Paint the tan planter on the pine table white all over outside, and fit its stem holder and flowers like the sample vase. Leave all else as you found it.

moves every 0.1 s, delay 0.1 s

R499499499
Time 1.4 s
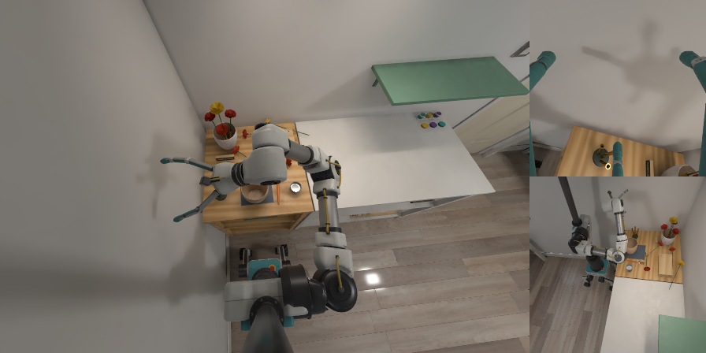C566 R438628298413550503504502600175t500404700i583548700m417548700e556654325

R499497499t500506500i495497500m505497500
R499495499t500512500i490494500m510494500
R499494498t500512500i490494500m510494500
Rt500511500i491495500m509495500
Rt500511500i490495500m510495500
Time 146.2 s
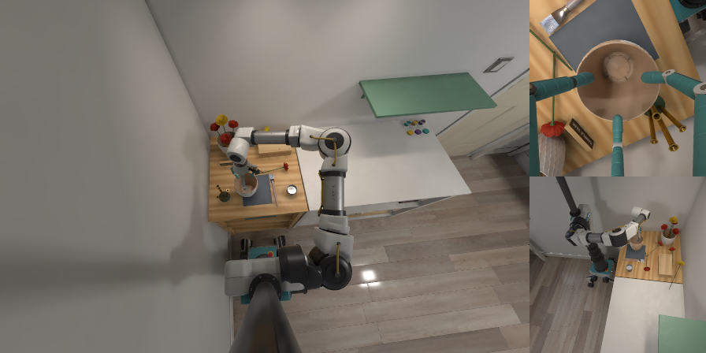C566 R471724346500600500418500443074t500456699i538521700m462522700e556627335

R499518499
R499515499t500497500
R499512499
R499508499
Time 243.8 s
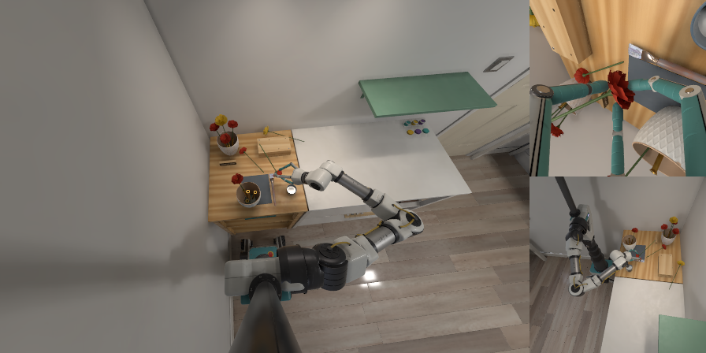C565 R517729359443569544460524411029t500480699i519511698m482510699e632679280

R482464482473513525500
R482462484472512524500
R484459486471511523500
R485456488470511521500
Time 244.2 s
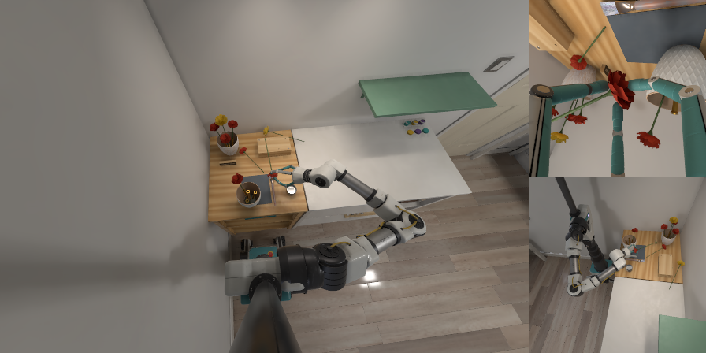C565 R510717353430563533445482418029t500480699i519511698m482510699e633678278

R486454489468510520500
R487453490467509519500
R488452491467508518500
R489452492466508517500
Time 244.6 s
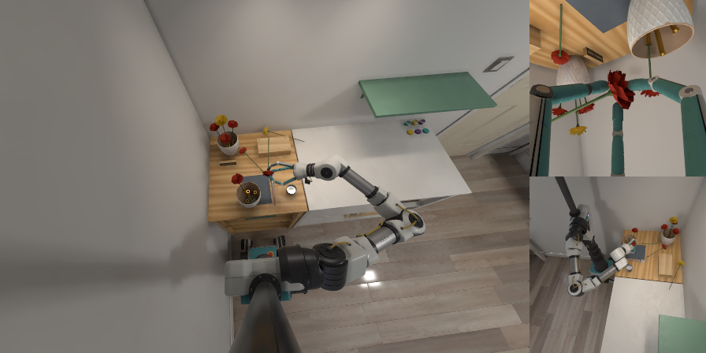C565 R505702348419555521445441441029t500480699i519511698m482510699e632678280

R489452493466507516500
R490453493465506515500
R490455494464505513500
R490457494463504512500
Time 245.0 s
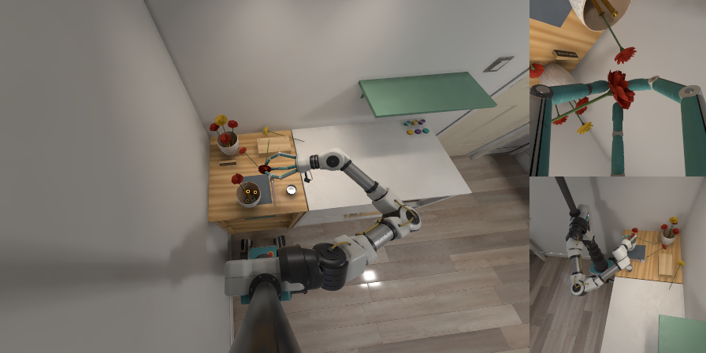C565 R501685345411544508455414476029t500480699i519511698m482510699e630678284

R489461495463502511500
R489465495463501510500
R488470494463500509500
R487475493462500508500
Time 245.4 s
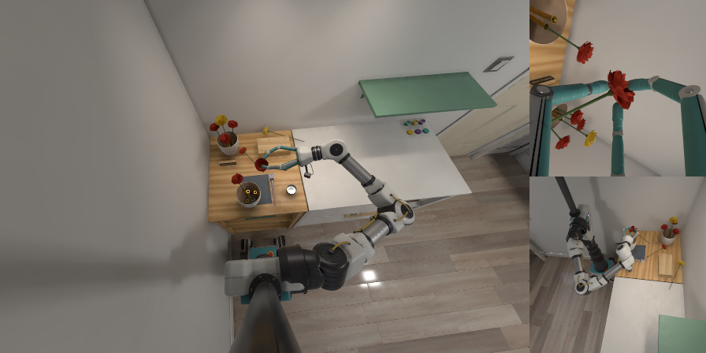C565 R498670343406532494467407518029t500480698i519511698m482510699e627679291

R485481491462499507500
R482487488464498505500
R477495475472498504500
R471504460482498502500
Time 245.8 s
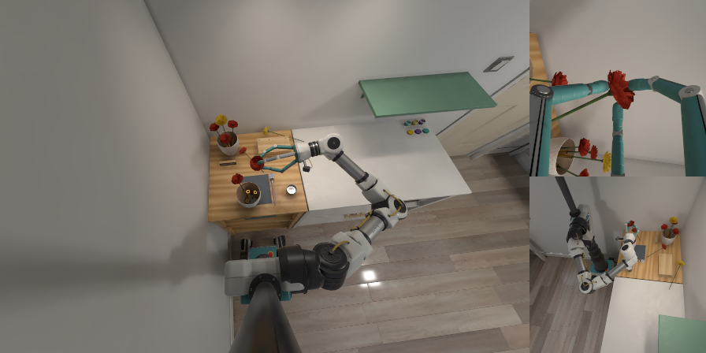C565 R493662339404519482474422557029t500480698i519511698m482510699e623681295

R467515446
R466526441
R469537446
R474542456
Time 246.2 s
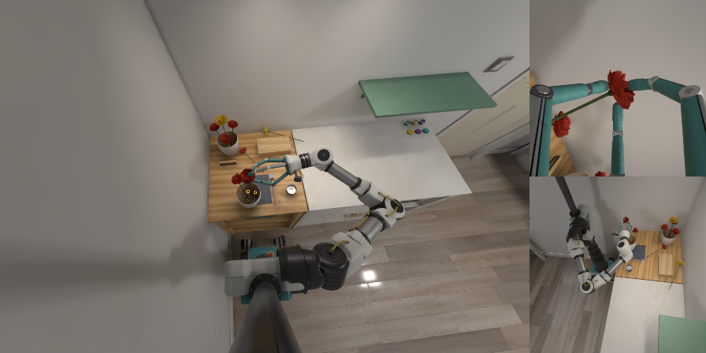C565 R483666323404514478474432568029t500480698i519511698m482510699e623684294

R482537468
R487528478
R493516488
R496507494
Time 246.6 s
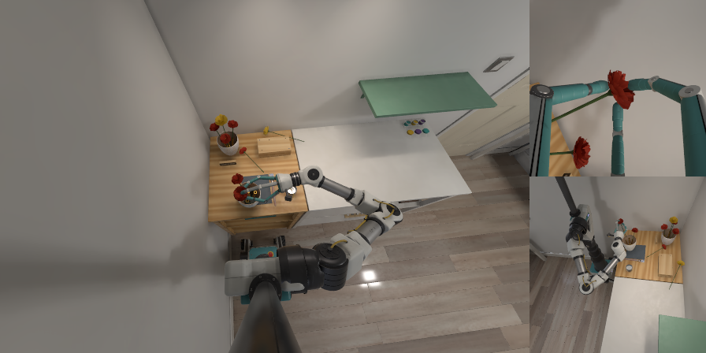C565 R476679311403514478475432568029t500480698i519511698m482510699e624690290

hold
hold
Ri491494497
hold
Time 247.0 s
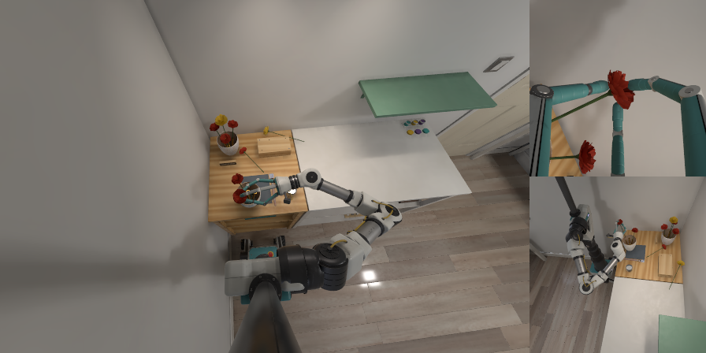C565 R475681310404514478474432568029t500480698i519511698m482510699e624690290

R498501498500501498500
R498502498500501496500
R498505499499501496500
R499506500
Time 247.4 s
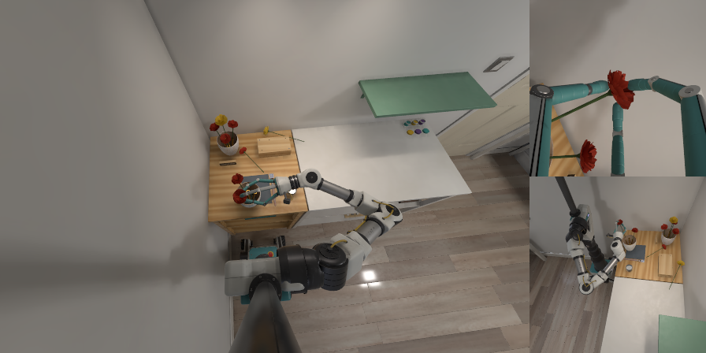C565 R475681310404516478474432568028t500480699i519511698m482510699e624689290

R499508500500500498500
R499508500
R499508500
R499508501
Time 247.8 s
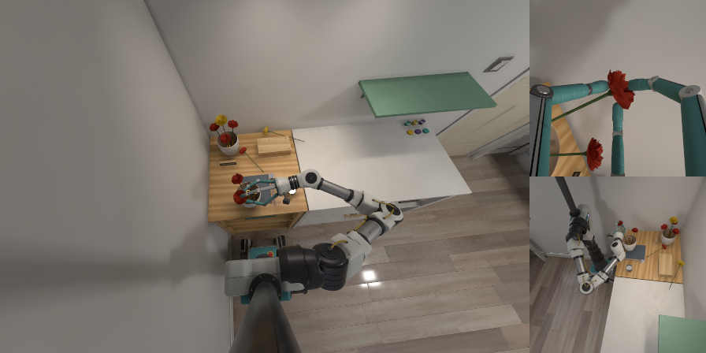C565 R475684310404518478472433569028t500480699i519511698m482510699e624689290

R499508501
R499511501
R499517503
R500524505
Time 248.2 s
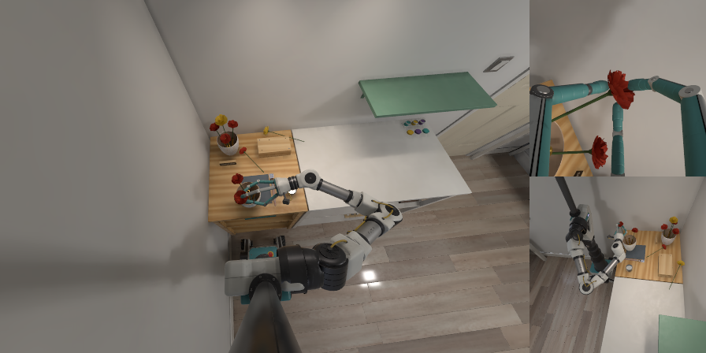C565 R475688311404518478472433569028t500480699i519511698m482510699e624690289

R500529506
R500531506
R500532506
R500530506
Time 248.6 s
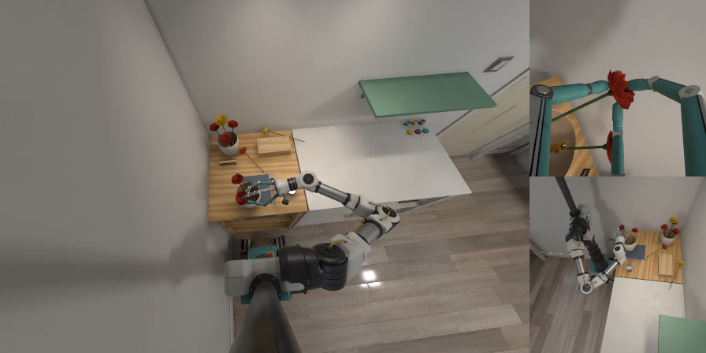C565 R476697313404518478472433569028t500480699i519511698m482510699e623694287

R500525505
R500518503
R499510501
hold
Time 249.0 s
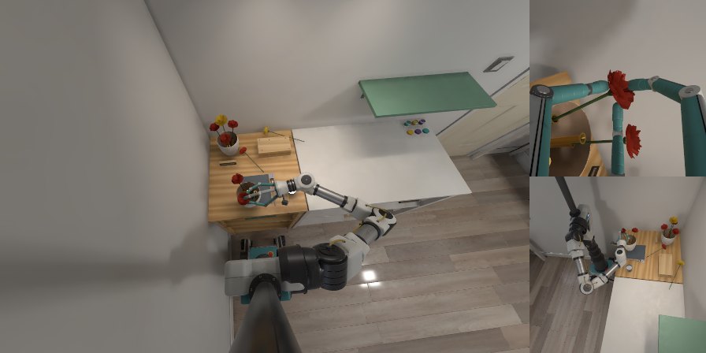C565 R476706315404518478472433569028t500480698i519511698m482510699e622698286

hold
hold
hold
Rt500502500i496497499m502499500
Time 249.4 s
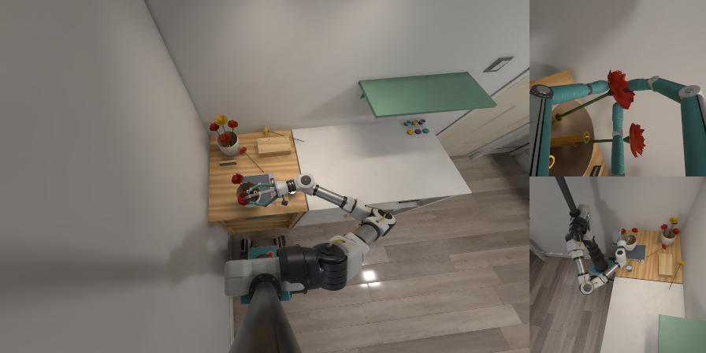C565 R476708315404518478472433569028t500480698i519511698m482510699e622699285

Rt500500499i500500501m500500501
Rt500499500i501500500m499501500
Rt500498500i501501499m499501499
Rt500497500i502501499m498502499
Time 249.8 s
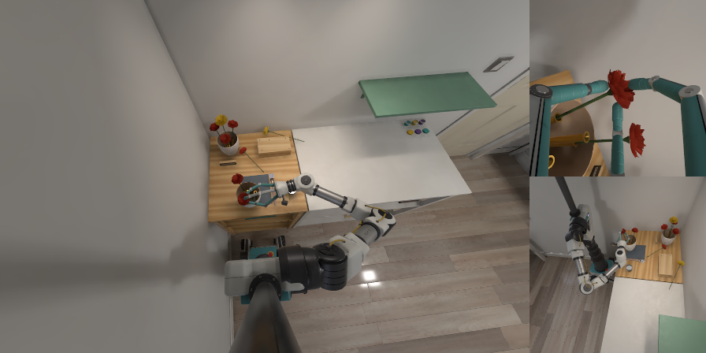C565 R476708315404518478472433569031t500479698i520511699m481510699e622699285

Rt500497500i502501500m497502500
Rt500491501i507504501m492505501
Rt500491501m492504501
Ri505503501
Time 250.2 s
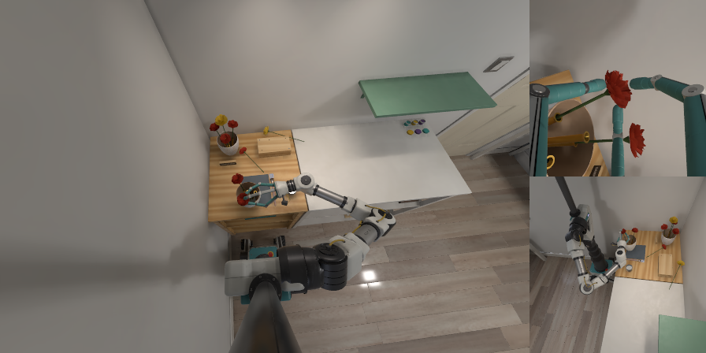C565 R476708315404518478472433569040t500474699i523513699m477513699e622699285

Rm497501500
Rt500499500i501501500m499501500
hold
hold
